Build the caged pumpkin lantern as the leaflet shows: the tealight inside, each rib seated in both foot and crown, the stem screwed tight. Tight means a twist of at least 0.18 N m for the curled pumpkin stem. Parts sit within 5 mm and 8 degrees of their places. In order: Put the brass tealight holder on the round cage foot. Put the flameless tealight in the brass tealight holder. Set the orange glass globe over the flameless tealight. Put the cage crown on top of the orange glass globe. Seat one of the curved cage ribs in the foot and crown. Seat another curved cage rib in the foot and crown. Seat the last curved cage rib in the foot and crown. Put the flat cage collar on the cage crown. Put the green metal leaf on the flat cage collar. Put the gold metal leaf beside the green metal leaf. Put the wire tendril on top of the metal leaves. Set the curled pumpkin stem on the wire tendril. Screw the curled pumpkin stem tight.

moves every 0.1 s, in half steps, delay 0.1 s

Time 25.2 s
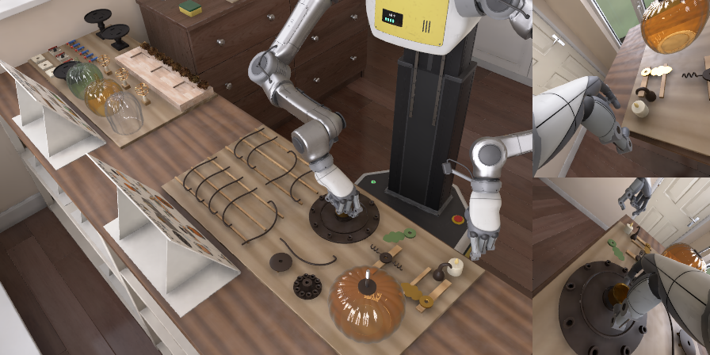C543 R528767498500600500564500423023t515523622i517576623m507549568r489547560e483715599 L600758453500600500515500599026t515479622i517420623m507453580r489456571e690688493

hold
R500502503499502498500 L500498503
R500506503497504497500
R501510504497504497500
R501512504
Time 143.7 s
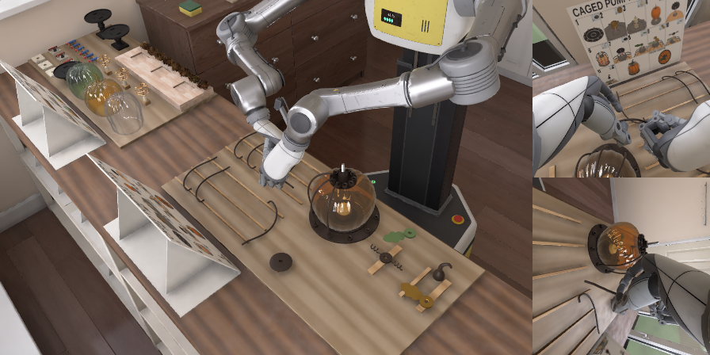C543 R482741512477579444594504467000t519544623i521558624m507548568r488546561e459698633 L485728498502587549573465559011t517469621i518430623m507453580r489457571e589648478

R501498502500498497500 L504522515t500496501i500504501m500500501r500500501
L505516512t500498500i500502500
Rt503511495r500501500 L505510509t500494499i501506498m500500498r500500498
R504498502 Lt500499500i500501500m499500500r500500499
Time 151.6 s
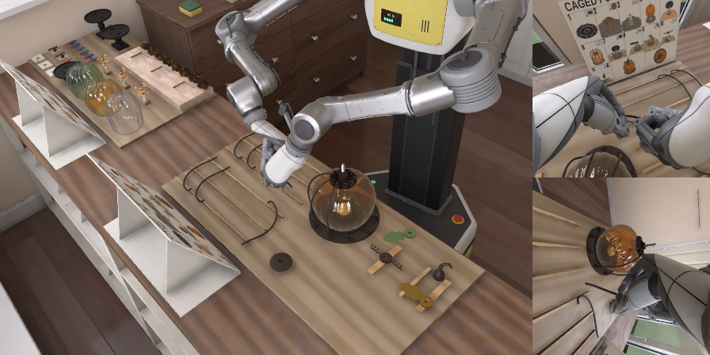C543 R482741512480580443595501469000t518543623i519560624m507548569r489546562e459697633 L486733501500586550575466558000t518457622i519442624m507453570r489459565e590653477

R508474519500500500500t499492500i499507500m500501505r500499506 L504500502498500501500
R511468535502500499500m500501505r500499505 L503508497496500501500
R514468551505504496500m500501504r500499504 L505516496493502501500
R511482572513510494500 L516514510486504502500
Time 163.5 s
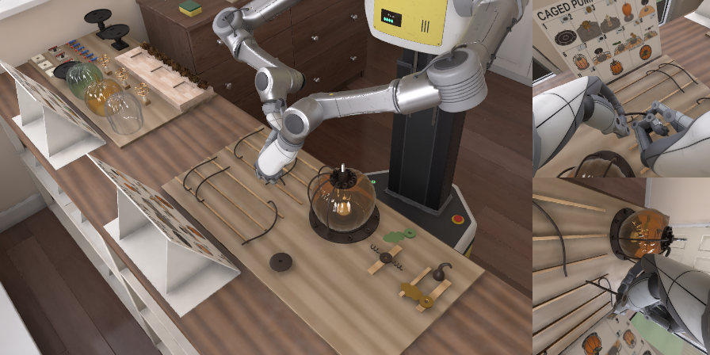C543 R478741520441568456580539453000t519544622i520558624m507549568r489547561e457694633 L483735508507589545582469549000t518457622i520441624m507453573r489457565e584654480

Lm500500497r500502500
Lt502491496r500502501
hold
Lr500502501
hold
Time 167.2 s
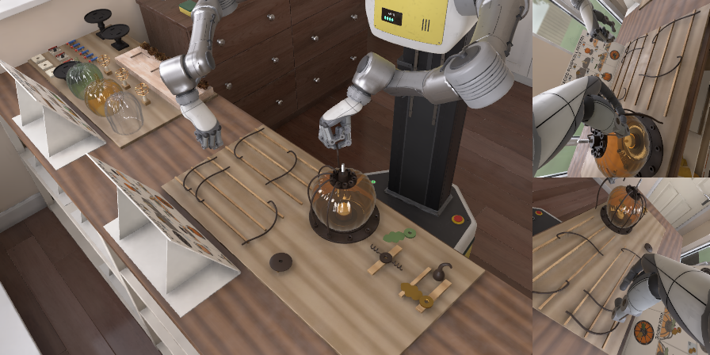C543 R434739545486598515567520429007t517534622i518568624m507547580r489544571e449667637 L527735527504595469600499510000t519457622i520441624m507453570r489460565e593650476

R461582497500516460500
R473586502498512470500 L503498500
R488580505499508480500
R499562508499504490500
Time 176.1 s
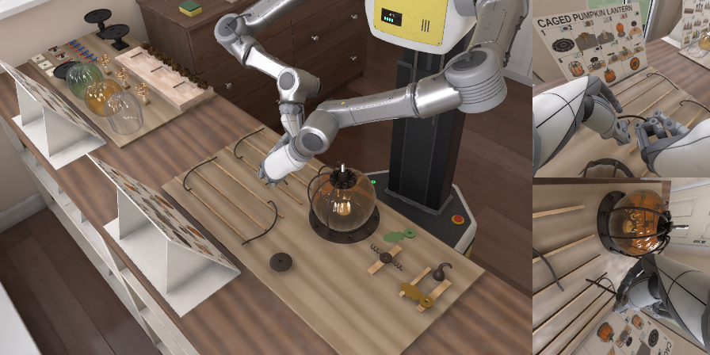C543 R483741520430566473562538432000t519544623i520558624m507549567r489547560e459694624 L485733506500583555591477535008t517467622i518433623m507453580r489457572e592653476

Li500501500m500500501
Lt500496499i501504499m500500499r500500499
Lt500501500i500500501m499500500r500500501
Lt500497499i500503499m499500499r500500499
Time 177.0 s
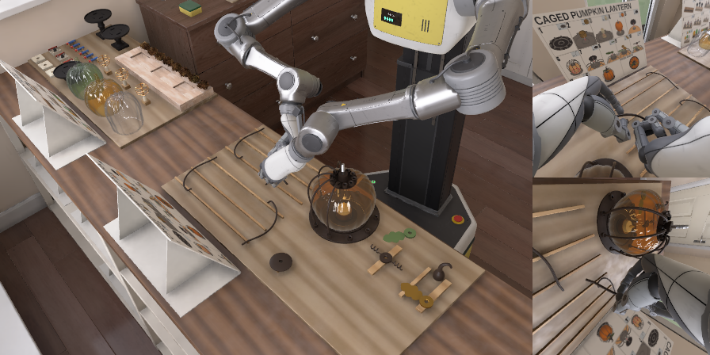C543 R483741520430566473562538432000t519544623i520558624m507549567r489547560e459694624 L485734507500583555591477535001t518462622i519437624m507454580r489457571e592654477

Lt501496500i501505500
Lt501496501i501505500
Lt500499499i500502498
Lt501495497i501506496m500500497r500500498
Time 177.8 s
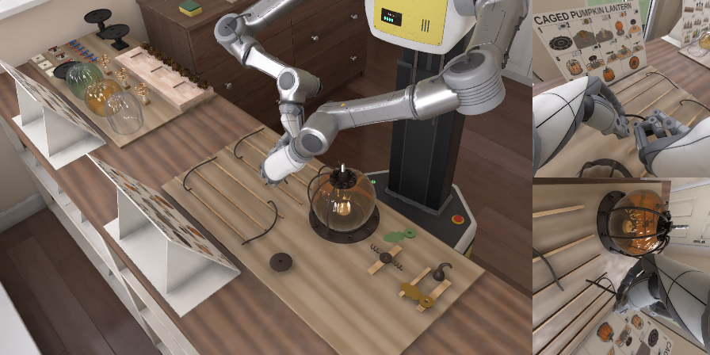C543 R483741520430566473562538432000t519544623i520558624m507549567r489547560e459694624 L485734507500583555591477535000t518458622i521442623m507453577r489457568e592654477

Lt501491497m500500497r500500497
Lt501491497m500500497r500499497
hold
Lt502491496i501510495m500500497r500502500
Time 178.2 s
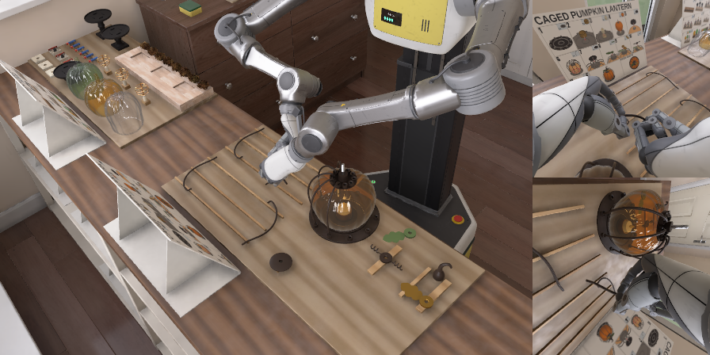C543 R483741520430566473562538432000t519544623i520558624m507549567r489547560e459694624 L485734507500583555591477535000t518458622i521442624m507453573r489456564e592654477

Lr500502500
hold
Lr500502501
Rt504512494i501492496
Rt504512494
Rt504512494
Rt504512494
Rt504512494
Rt504512494
Rt504512494
Rt504512494
Rt504512494
Rt503509495i500494497
R501498502501500502500t501503498i500498499
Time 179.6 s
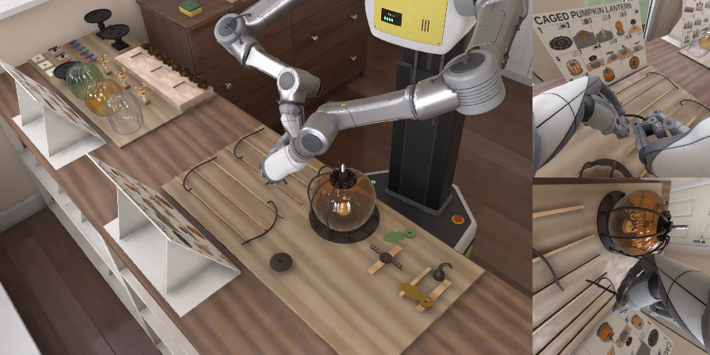C543 R483741520430566473562538432000t519544623i520558624m507549567r489547560e459694624 L485734507500583555591477535000t518458622i521442624m507453570r489459565e592654477

Rt500499500i501500500
R503498500i501501500
Rt500499500
Rt500498500i500502500
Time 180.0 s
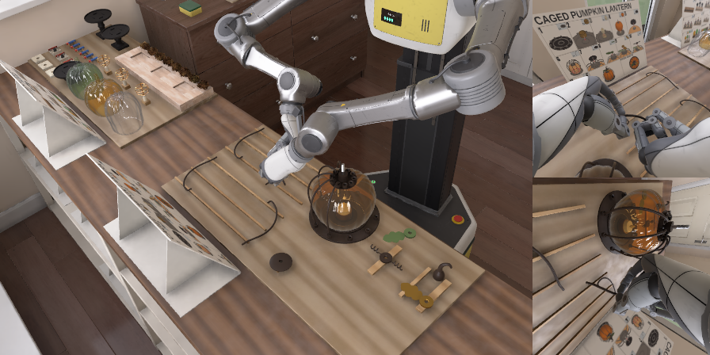C543 R483741520430566474562539432000t518543622i520558624m507549567r489547560e459694623 L485734507500583555591477535000t518458622i521442624m507453570r489459565e592654477

R504496502t499497500i499504500
R512488505t499493500i499507500m500499504r500499503
R522478510t498492500i498508500m500498507r500497506 L503500503500502500500
R519474516500498497500m499499509r500497507 L505504503498508501500
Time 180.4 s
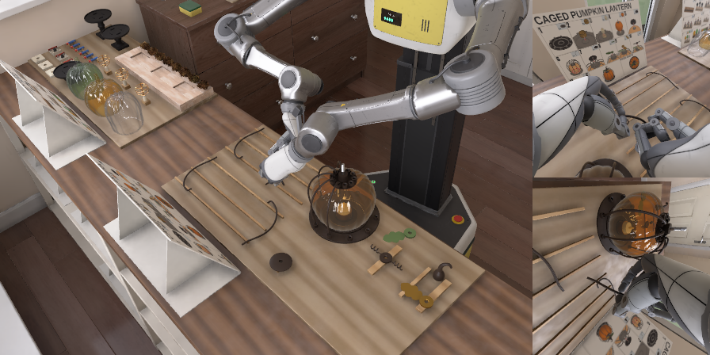C543 R485739521430566474562539432001t518539622i519564624m507548569r489546562e459694623 L485734507500583555591477535000t518458621i521442624m507453570r489459565e592654477

R505476525502496493500m499499508r500498507 L511506507495516504500
R480478541505492488500r500500505 L531502515490528506500
R457480555510488484500 L553492526486540509500
R441480566512484480500m500501502r500500502 L570482533485548510500e535484483
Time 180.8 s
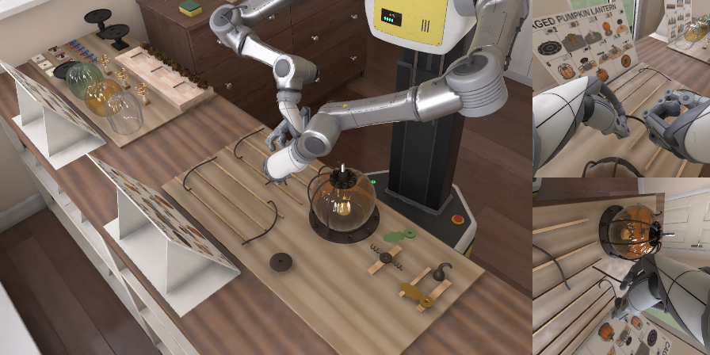C543 R483735527436571472568537436007t517534623i518569624m506546578r489544570e456689629 L490736509506586550596481521000t518458621i521442624m507453570r489459565e593655476

R430482572513484476500 L579476535485552513500e544480481
R427484575515486474500 L583468537483552514500e547476481
R425484576518490475500m500500501 L586464537483548514500
R428488576519494473500 L589466534480542517500
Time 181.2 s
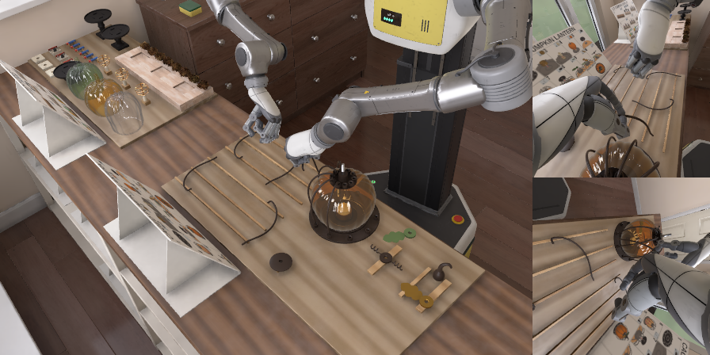C543 R469732543452584474580530448008t517534623i518569624m507547580r489543571e449669648 L507730516513593534599492485000t518458621i521442624m507453570r489459565e603650472

R431492577520498470500 L595474532476538521500
R442496577520508468500 L601492527474536522500
R455504580521518466500 L604510524475534523500
R474518577521528466500 L599524521481532524500
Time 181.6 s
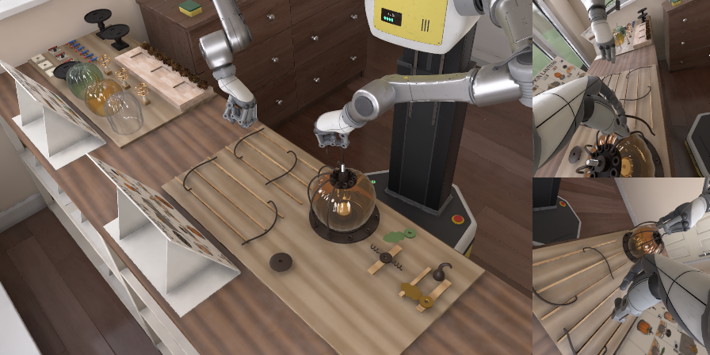C543 R456732560471595487585519450008t517534623i518569624m507547580r489543571e450654660 L526727521504599513591502459000t518458621i521442624m507453570r489459565e619646468

R485532573523534465500 L588530517484530521500
R490544569523536465500 L562530505489522517500
R492554567518534466500e504514515 L534526497493514511500
R496568564515528469500e502522506 L516518497
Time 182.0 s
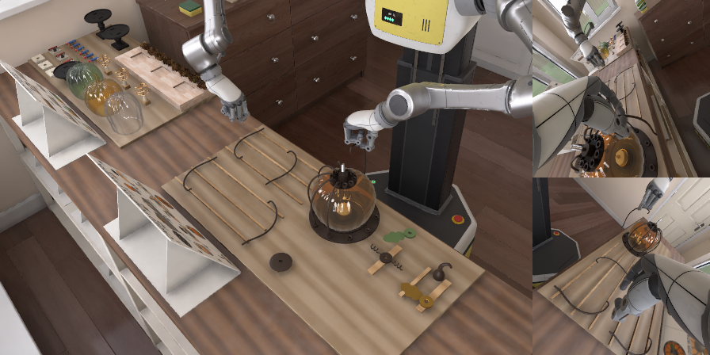C543 R453740577496600506573507432008t517534623i518569624m507547580r489543571e451653666 L542733523490599502581509442000t518458621i521442624m507453570r489459565e638655467

R497576558514522470500e502538499 L506506500500502500500
R503580547510516478500
R508576535507510486500 L501498502
R511560522
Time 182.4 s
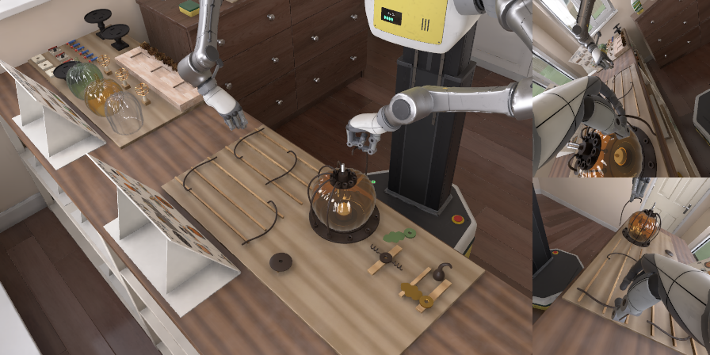C543 R454757588517598514563500422008t517534623i518569624m507547580r489543571e452660668 L542735523489599501580510441000t518458621i521442624m507453570r489459565e640656467

R509538511502502499500
R507518505
hold
hold
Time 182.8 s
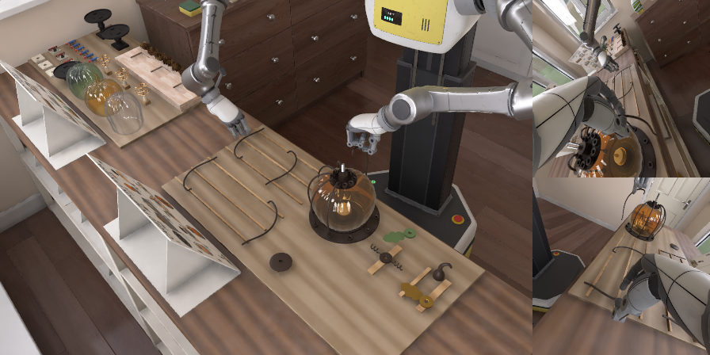C543 R455765591520597515562500421008t517534623i518569624m507547580r489543571e453666667 L542735523489599501580510441000t518458621i521442624m507453570r489459565e640656467

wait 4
R503496500
hold
hold
hold
Le503508500
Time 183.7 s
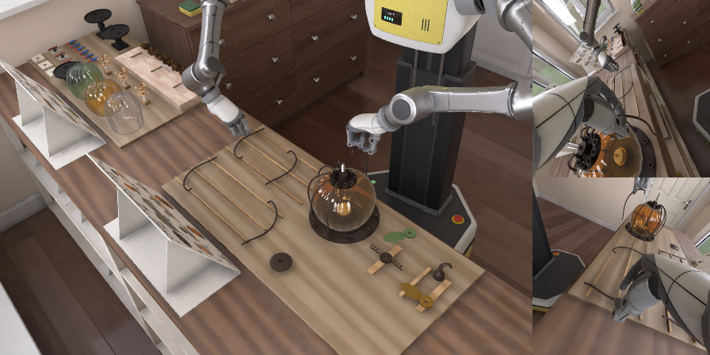C543 R455764591519597515562500421008t517534623i518569624m507547580r489543571e453665667 L542735523489599501580510441000t518458621i521442624m507453570r489459565e640656467

Le517540504
Le526568509
Le527578514
Le522586520
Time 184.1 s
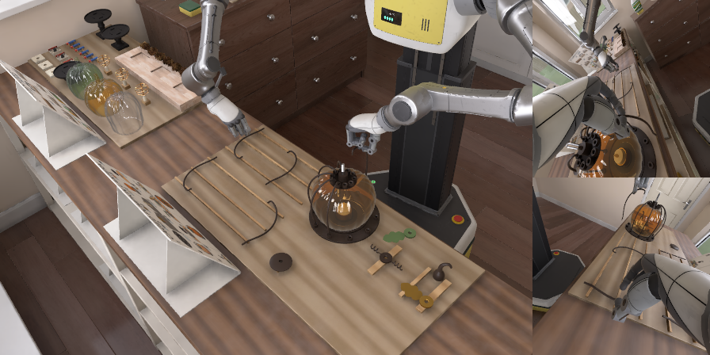C543 R455765591519597515562500421008t517534623i518569624m507547580r489543571e453666667 L542735523489599502580510441000t518458621i521442624m507453570r489459565e643664468

Le522592526
Le519596531
L501500502e514600538
Le507604546
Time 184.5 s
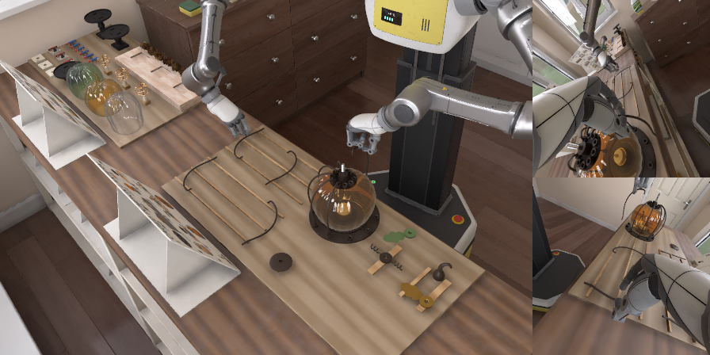C543 R455765591519597515562500421008t517534623i518569624m507547580r489543571e453666667 L542734523489599502580510441000t518458621i521442624m507453570r489459565e649683474

L501498502e501604554
Le492606562
Le484606571
Le473604580
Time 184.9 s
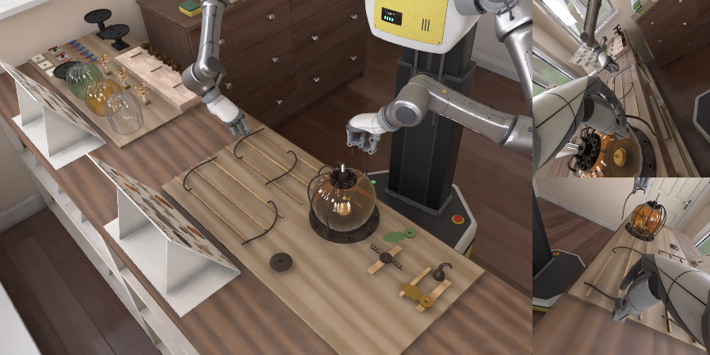C543 R455765591519597515562500421008t517534623i518569624m507547580r489543571e453666667 L542734523489599502580510441000t518458621i521442624m507453570r489459565e650706485

Le463600589
Le452594595
Le442584602
Le432572605
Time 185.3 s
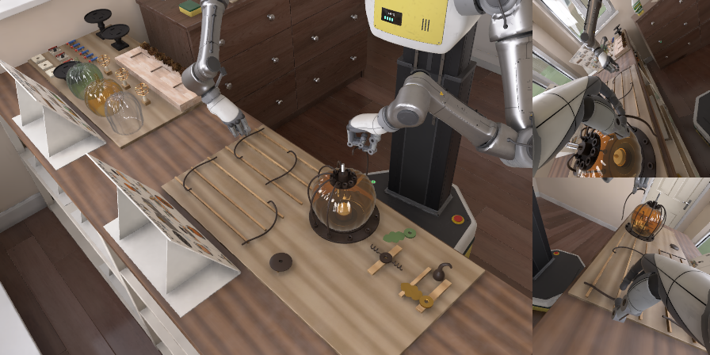C543 R455765591519597515562500421008t517534623i518569624m507547580r489543571e453666667 L543735523489599502580510441000t518458621i521442624m507453570r489459565e643728505

Le429556599
Le451530560
hold
hold
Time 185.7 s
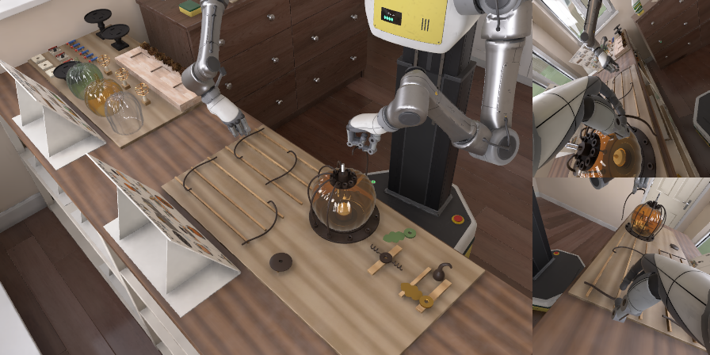C543 R455765591519597515562500421008t517534623i518569624m507547580r489543571e453666667 L543735523489599502580510441000t518458621i521442624m507453570r489459565e632740524

hold
hold
R504504502 L498500494501498502500
R505512503 L494502487503492503500e508494488
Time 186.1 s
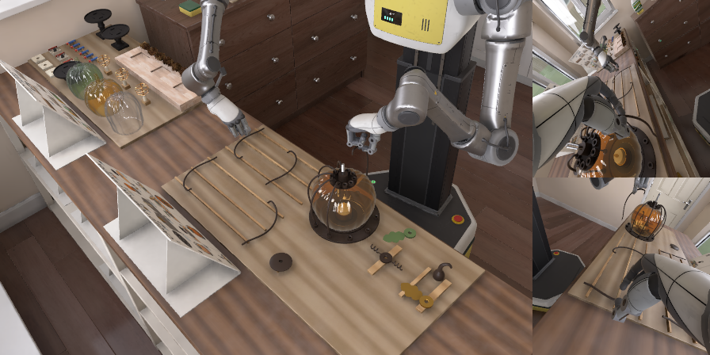C543 R455765591519597515562500421008t517534623i518569624m507547580r489543571e453666667 L542735523489599502580510441000t518458621i521442624m507453570r489459565e631740524

R507522502 L489504475504484505500e519492482
R510528502 L486506468505480506500e512496492
R510526505501498502500 L484508469505482506500
R507518505 L487506475504486505500
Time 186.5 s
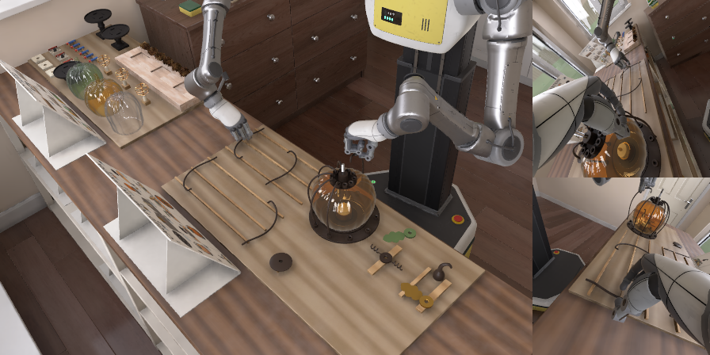C543 R456770591519597515562500421008t517534623i518569624m507547580r489543571e453669666 L539736517486599504586514451000t518458621i521442624m507453570r489459565e634739522

R504508502500500500500 L493504482
L497502490
hold
hold
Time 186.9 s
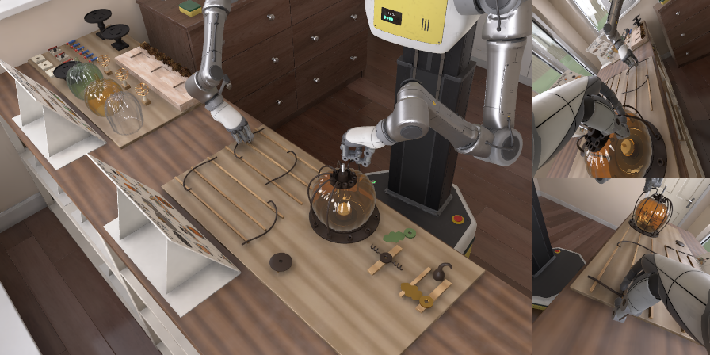C543 R456772592519597515562500422008t517534623i518569624m507547580r489543571e453670666 L537737513485599504588516455000t518458621i521442624m507453570r489459565e633739522

L503498500
hold
L503500500
hold
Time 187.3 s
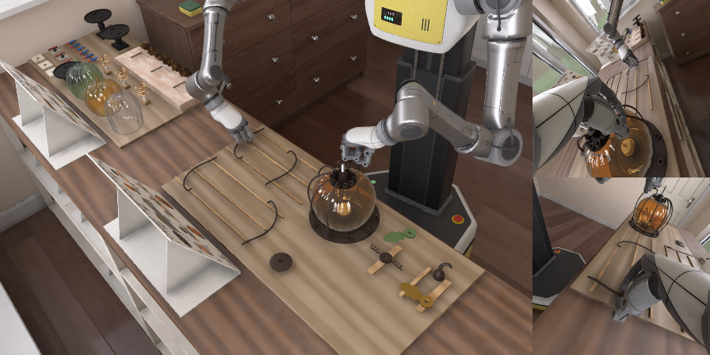C543 R457772592519597515562500422008t517534623i518569624m507547580r489543571e453670666 L537737513485599504588516455000t518458621i521442624m507453570r489459565e633739522

L504502502501498502500
L504506502
L504510502
L503514500
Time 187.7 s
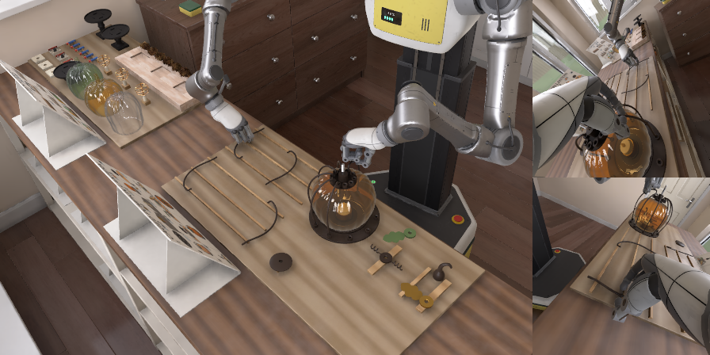C543 R457772592519597515562500422008t517534623i518569624m507547580r489543571e453670666 L537738514484599505588516456000t518458621i521442624m507453570r489459565e634740523

L503512500
L503506500
L503502500
hold
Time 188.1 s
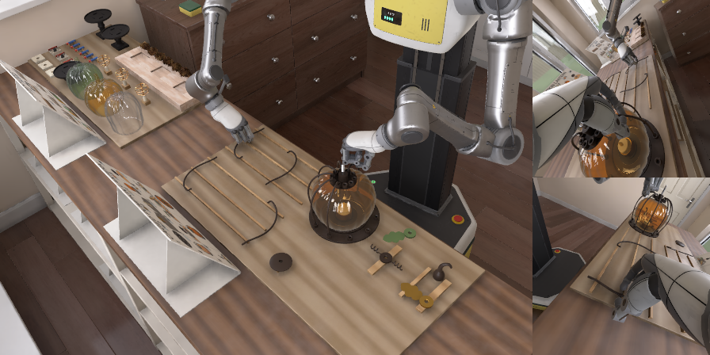C543 R456772592519597515562500422008t517534623i518569624m507547580r489543571e453670666 L537741514484599505588516456000t518458621i521442624m507453570r489459565e635740524

hold
Rt500502500i500498500 L503502500t501493498i500507497r500501501
Rt501506500i501494500 Lt500498499i500503499
Lt500501500i501500500r500499500
Rt501506500i501494500 L503498500i501499500r500499499
Rt501506500i500494500 Lt500501500
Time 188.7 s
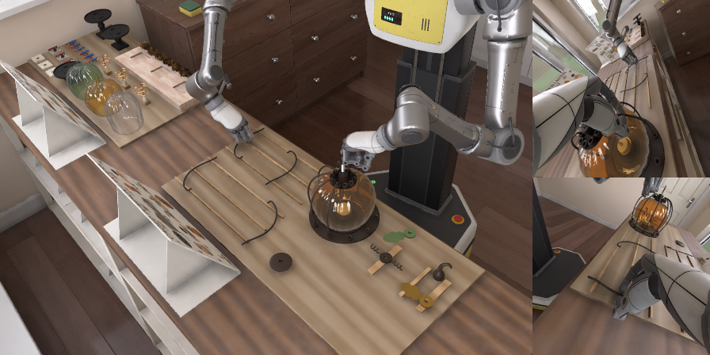C543 R456772592519597515562500422001t518538623i519564624m507547580r489543571e453670666 L537741514484599505588516456000t518458621i521442624m507453570r489460566e635740525

Rt501506500i500494500 L503494500t500501500i500499499
Rt501505500i500494500 L506480500t499503500i499497499
Rt500502499i500497498 L504462499t499508500i499491499m500500503r500499502
Rt500505497i501495496m500500498r500500498 L488446495500494494500t498511501i497488500m500500506r500498504e454484471
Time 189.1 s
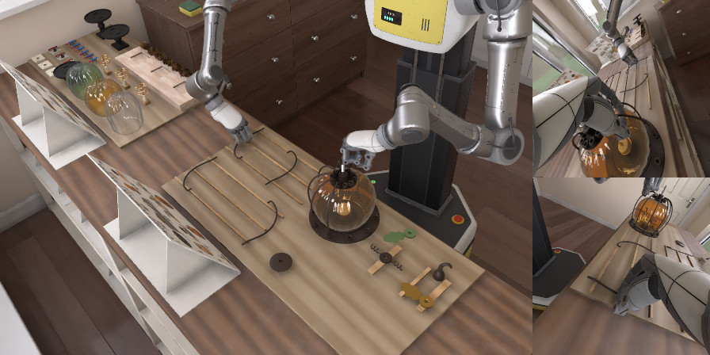C543 R456772592519597515562500422000t518543623i519559625m507547580r489543571e453670666 L537739514484599505588516456000t518460621i521440623m507453570r489459565e635740524

R503496500t500505497m500500497r500500497 L464436491500490484500t498513501i497488501m500500507r500498505e420472458
R501484502t501506498i501495498m500500496r500500497 L436436489501486476500t498512501i497489501m500500506e401444429
R502468499t501507498i501494499m500500497r500500497 L413442487502482472500t498509500i498492500r500499502e402414402
R507446484500498506500t501508498i501494498m500500497r500500497 L406446485505480469500t499505500m499500502e399400405
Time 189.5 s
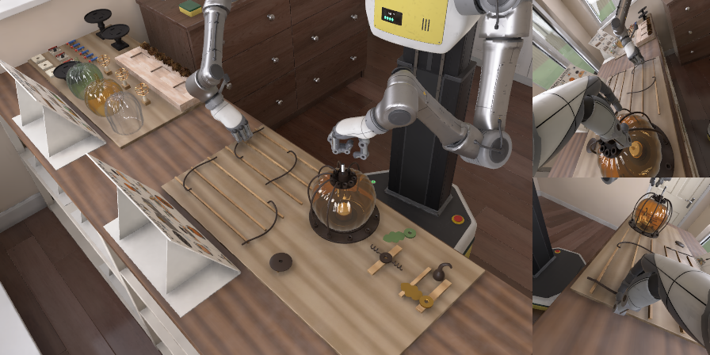C543 R457771592519597515562500422000t519544622i519558623m507547577r489543569e453669666 L530727512494600504592507462018t516474622i518426624m507453577r489457570e620733514

R514432467499494511500t501509497i501493497m500500497 L405450484510480471500e399392423
R522438442496490519500t501509496i501492496m500500497r500501497 L404454482515478474500m500500501r500500501e397404456
R529452423494490526500t501507497i501494497m500500497r500501497 L403458478520474478500
R536468409492490531500t501506497i501495497m500500497e487492453 L401470476519468482500
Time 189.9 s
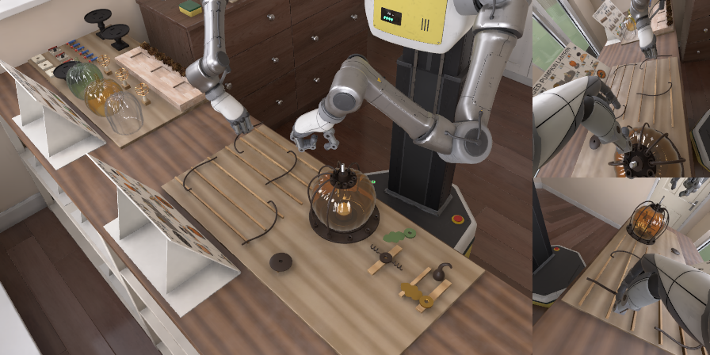C543 R458759584510598515565504424000t519544623i519558624m507547574r489544565e452662666 L509717508516598512596487476025t515479622i517421624m506453579r489457571e598711497

R538476405490490532500t501507497i501494497m500500497r500501498 L406482475513460484500e424424496
R542480404487490532500t501508496i501493496m500501497r500501498 L415496477507458484500e440426493
R548482405486494533500t501509496i502492496r500501498 L427506478504460486500e449432496
R552482409486498533500t501511495i502491495m500501498r500501498 L451516492504470492500e471454496
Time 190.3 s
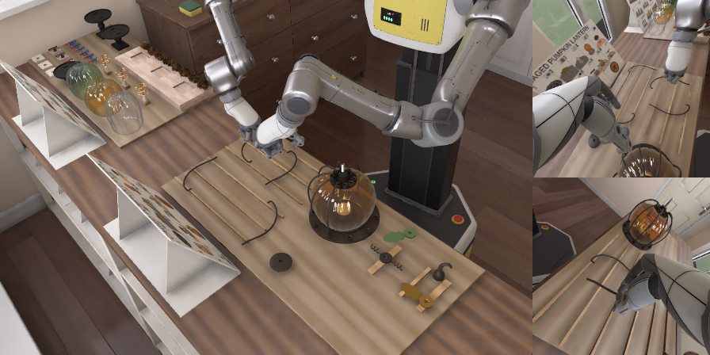C543 R465753564487599508568515429000t519544623i519558624m507547570r489545562e449662655 L488712504526592529596473500025t515479622i517421624m507453580r489457572e580694497

R553480411484500534500t501512495i502490495 L477522498502480499500e492478494
R553476411486502536500t501512494i501489494r500501499 L494516500e502496496
R553470411484504537500t501512494
R547464413485506539500t501512494
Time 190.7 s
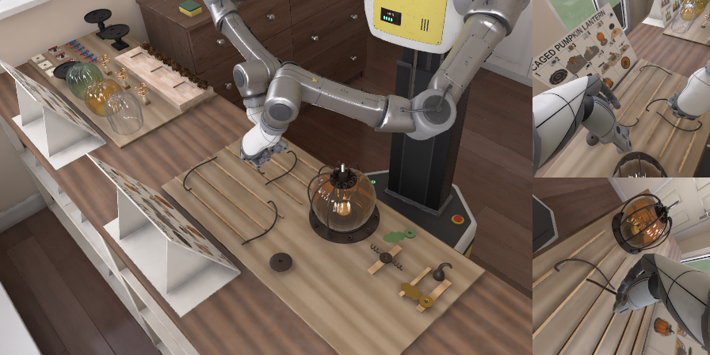C543 R475749544463593499564524427000t519545623i519558624m507548568r489546560e450671641 L481716503525590535594468515025t515479622i517421624m507453580r489457572e577688496

R542458420487506540500 L504500502500500500500
R537454427488506539500
R531454434491508536500
R521462451493506529500
